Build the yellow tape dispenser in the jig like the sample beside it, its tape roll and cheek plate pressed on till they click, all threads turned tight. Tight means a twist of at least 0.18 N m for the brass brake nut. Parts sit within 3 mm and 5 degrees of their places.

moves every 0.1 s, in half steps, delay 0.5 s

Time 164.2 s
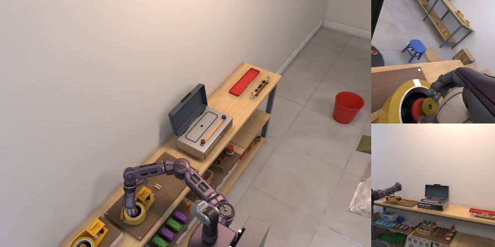C546 R420884464500600500493500400029t513518605i520559606m505560606r492534556l482533550e484840496

Rt500504499i500498499m500499499
Rt500511498i499497498m500498498r500500499l500500499
Rt501516497i499495498m500496498r500500497l500500498
Rt501517496i499492498m500493498l501500498
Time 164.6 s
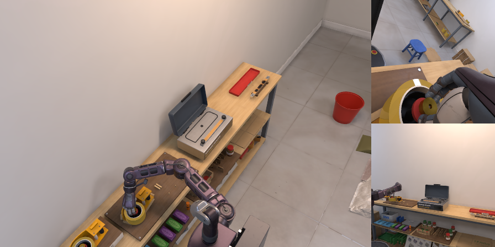C546 R420883464500600500493500400024t513518605i520554606m505554606r492534556l482533550e484840496

R501498496500506500500m500493497l501500498e506492503
R501500496502522500500t501516496i498491497m499491497r500500498l501500498e517484510
R500500498502544500500t501517495i498491497r500500498
R500500498500570500500r500500498l500500498
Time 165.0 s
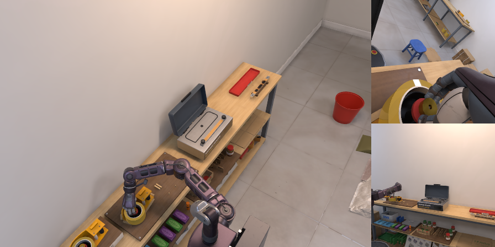C546 R420884464500600500493500400021t513520604i520553605m505554605r492534554l482533548e484840496

R500500500500586500500t502518495r500500498l500500498
R500500500500596502500r500500498e554438517
R500500498500598502500r500500498l500501498
R500500498500592502500
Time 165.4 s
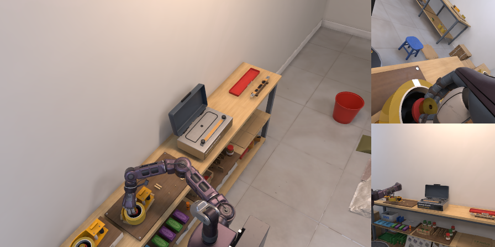C546 R420884464500600501472501404020t512520604i520552605m505553605r492533551l483533546e487837498

R501502496500586500500
R501500496500576500500r499501499l500501499e485380415
R500500498500566500500
R502500498500562500500e477426414
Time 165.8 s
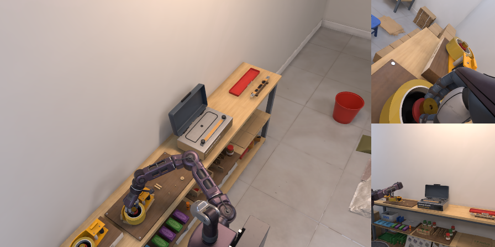C546 R420884464500600501424500436020t512520604i520552605m505553606r492533549l482533544e498826502

R502500498502556500500e485470456
R500500498502546500500t505517496m500490496r500501499l500501500e491500493
R500500498502540500500e493514509
R500500498502536500500e491516511
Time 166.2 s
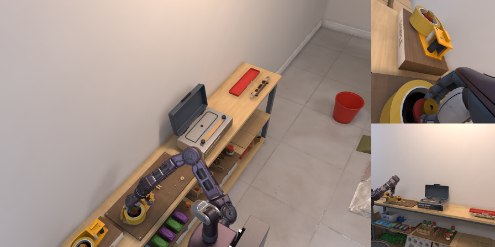C546 R420884464499600500401499484019t511521604i520552605m505553606r492534548l482534543e496804487

R500500498502534500500e491518509
R501500496500534500500e487518508
R501500496500534500500e485520506
R501500496500536500500e483520504
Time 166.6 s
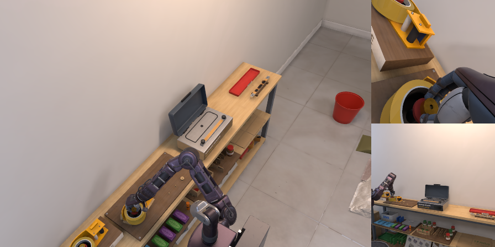C546 R420884464499600500402499518019t512521604i520552606m505554606r492535547l482535543e494801483

R501500496502536498500e482522502
R501500496502534498500
R501500496502534500500
R501500494500534500500e477506487
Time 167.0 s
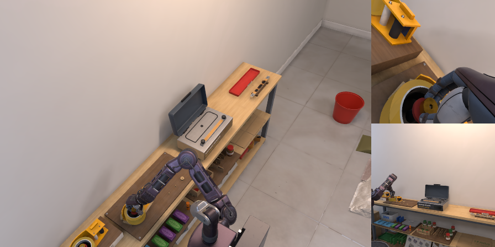C546 R420884465499600500410499544019t512521605i520553606m505554606r492535547l482535543e492805485

R501500494500548498500
R501500496500572498500
R501500494500592498500e448500433
R501500494500600500500e446496416
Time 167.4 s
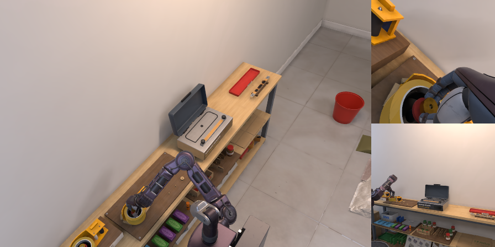C546 R420884465499600500423499564019t513521605i520553606m505554606r492535547l482535543e489807483

R501498494502594500500
R501498492502576500500e461508439
R499498492500550500500e476502453
R499498492500524500500e488498470
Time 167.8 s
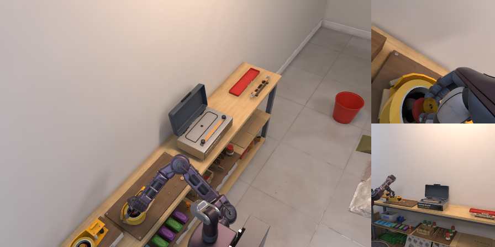C546 R420884465499600499466500594019t513521605i520553606m505554606r492535547l482535543e481808476

hold
R501498494
R501498494500500498500
hold
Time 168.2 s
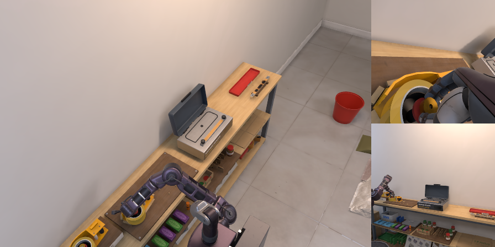C546 R420884465498600500512500599019t513521605i520553606m505554606r492535547l482535543e474808463

hold
R501498494500494498500t501513496i499492497m500492496r500501500
R501498494500486498500t500505499i499497499m500497499e504502513
R501498494500464498500t500499500i500501500m500501500r500499500e514502534
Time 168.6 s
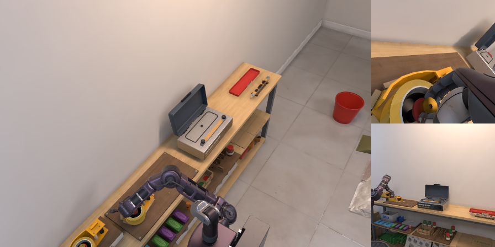C546 R420884465499600500513500599019t513521605i520553606m505554606r492535547l482535543e473808462

R501498494500442500500t500497500i500503500m500503500r500499500
R501500496500418500500t500495500i500504500m500505500
R501500496500402498500t499493499i500508499m500508499r500500502l500500502e550494569
R501498496500392498500t499497500r500499505l500498504e559516592
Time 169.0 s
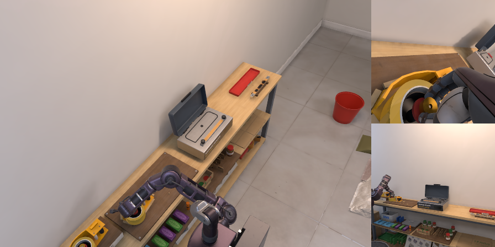C546 R420884465499600500509500600020t514521605i520554606m505554606r492536547l482535543e474808463

R500500498500392500500i500504500m500503500r500500504l501497504
R500500500500392500500t499501500r500500502l501498504
R502500498500392500500t500501500i500499500r500500502l500500502
R502498500500398500500t500501500l500500502e553524557
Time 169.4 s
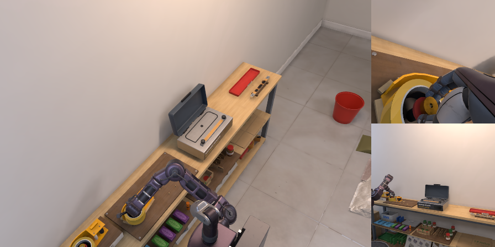C546 R420884464500600500448500586033t513515604i520561605m505561605r492535548l482535544e481807474

R500500500500404498500
R498500498500410498500r500500502
R498500498500416500500l500500501e516548536
R500500500500418500500r500500502
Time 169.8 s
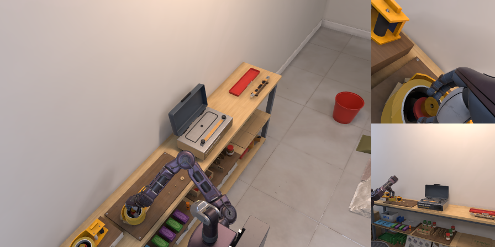C546 R420884464500600501404499526034t513516604i520563605m505563606r492534552l482533548e493812491

R500500500500412500500
R500500498500404500500
R500500498500398500500
R501500496500394500500e443554477
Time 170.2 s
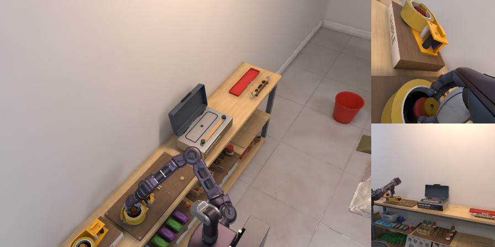C546 R420884464500600500404500472034t513516604i520562605m505563606r492534554l482533549e499819499

R501500496500402500500
R501498496500422500500e445506461
R502498496502452500500
R502498496502480500500
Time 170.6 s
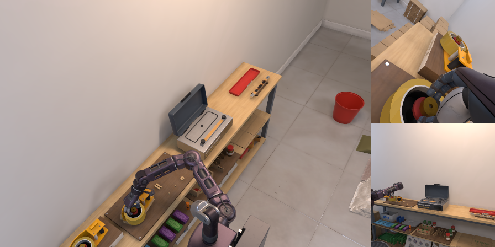C546 R420884465500600500440500420034t513516604i520562605m505563606r492534555l482533550e495836503

R502500498
hold
hold
hold
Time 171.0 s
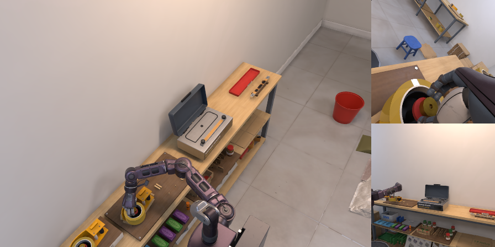C546 R420884464499600500492500400034t513516604i520562605m505563606r492534555l482533550e484839496

Rt500503500i500497500m500496500
Rt500505500i500495500m500494500
hold
Rt500504500i500495500m500494499
Rt500499500i500495500m501494500
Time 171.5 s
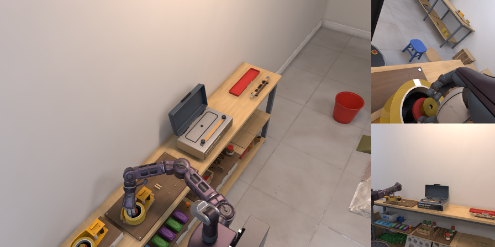C546 R420884464500600500493500400034t513516604i520562605m505563606r492534555l482533550e484839496

Ri500495500m501495500
Ri500495500m500500499
R500500498i500495500m500501499
Rt500506499i499498499m500496498
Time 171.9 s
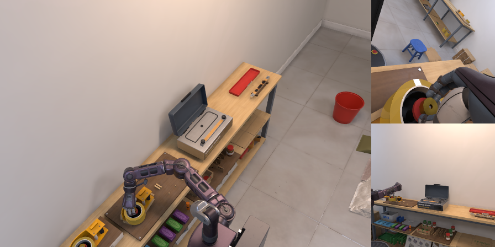C546 R420884464500600500493500400023t513520605i520556605m505556605r492534555l482533550e484839496

Rt501512497i498496498m500492498r500500498l501500498
hold
R500500498500514500500t500512497i499494498r500500497
R500500498500534500500t500511498l501500498
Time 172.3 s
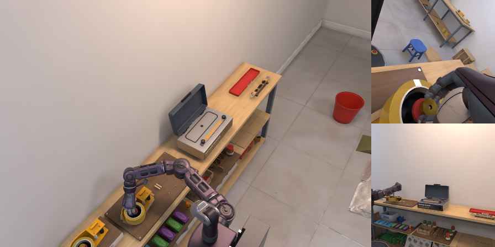C546 R420884464500600500493500400023t513518605i521552606m505555605r492534555l482533550e484839496

R500500498500558500500r500500498e543478528
R500500500502578500500i499495499m499493498r500500498l500500498
R500500500502592502500t502513497m499492497r500500498l500500498e557448523
R500500498500600502500t502515496i499494498m499491496r500500498
R500500498500596502500t502516495i499493497m500490496r500500498l500500498e534410486
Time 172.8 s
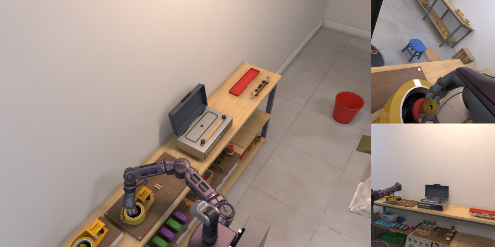C546 R420884464500600500482500402020t512520604i520552605m506554605r492534553l483533548e486839498

R500500498500588500500t502516496r500500498
R501500496500582500500r500501498l500501499e493378429
R501500496500572502500i499494498m499490496l500501499
R502500498500564502500e475402398
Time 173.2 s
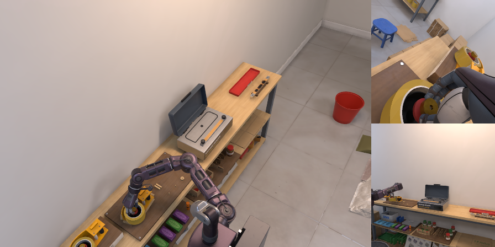C546 R420884464500600501436501423020t512521604i520552605m505554605r492534551l483533546e497829502

R502500498500560500500e481446431
R502500498500552500500t504516496r499501499l500501499e489488476
R500498500502542500500e494508503
R500498500502536500500e495514511
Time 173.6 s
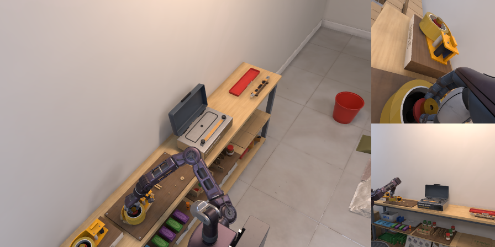C546 R420884464500600500404500474019t511521604i520551604m506554605r492534548l482533544e496807490

R500500498502536500500e491516511
R502500498500534500500e491516509
R502500498500536500500t501510498i499496499m500492497r500501500e487518506
R501500496500558500500t502512497i499495499m499491496e475530505
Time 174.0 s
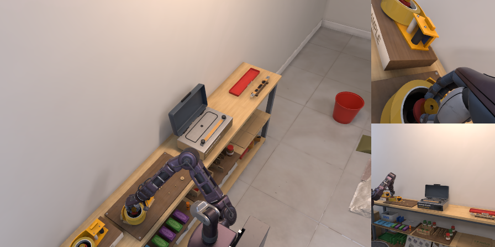C546 R420884464499600500401499512019t512521604i520552605m505554605r492535548l482534543e494801482

R501498496500584500500t501513496i499494498m499490496e457530486
R501500496500600500500t502515496i498493498m499489496
R501500496502604500500
R503498494502602500500e441498422
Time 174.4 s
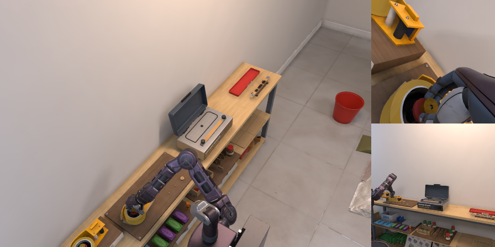C546 R420884464500600500407500536019t513521604i520552605m505554605r491535547l482535543e492804484

R503498494500600500500t501515496e448498421
R501498494500584500500e458502432
R501498494500564500500e469502444
R501498494500536500500
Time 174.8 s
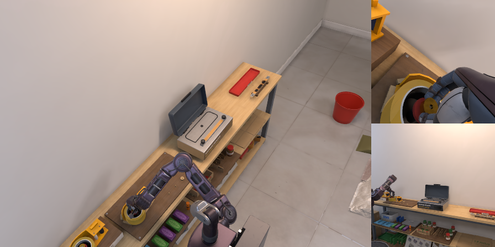C546 R420884465499600500450500587019t513521604i520553605m504554605r491536547l482535543e482808478

hold
hold
hold
hold
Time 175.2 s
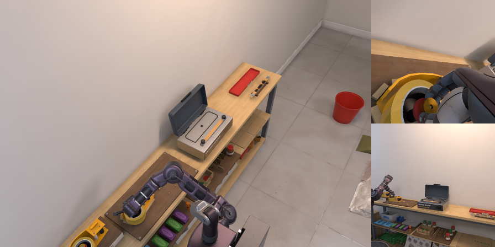C546 R420884465499600500502500600019t513522604i520553605m504554606r491536547l482535543e474808464

Rt500514497m500488495
Rt500511497i499494498m500490496
R501498494500494500500t500504499i500498499m500496498
R501498494500488500500t500499500i500501500m500501500
